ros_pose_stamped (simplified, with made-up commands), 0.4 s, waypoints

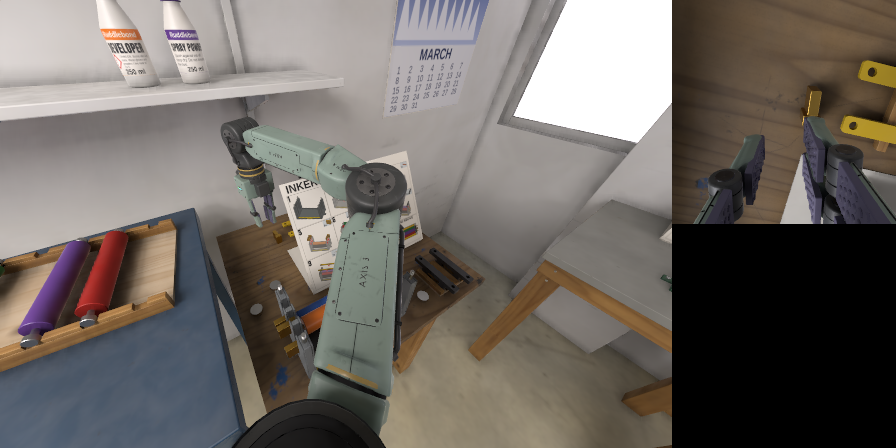R 811 43 937, -1 -1 -100, 50 -87 0, 27. Base. Head -15 39. Camera 238 -23 1355, 74 -21 -64, -27 -96 0
pose: {position: {x: 0.8111, y: 0.0433, z: 0.9373}, orientation: {x: 0.966, y: 0.258, z: -0.005, w: 0.003}}
gripper: {position: 0.0265}
base: {forward: 0.0000, left: 0.0000, turn_left: 0.000}
head: {pan: -0.270, tilt: 0.689}

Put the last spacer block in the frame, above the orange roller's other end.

pose: {position: {x: 0.8547, y: 0.0297, z: 0.9043}, orientation: {x: 0.978, y: 0.207, z: 0.000, w: 0.001}}
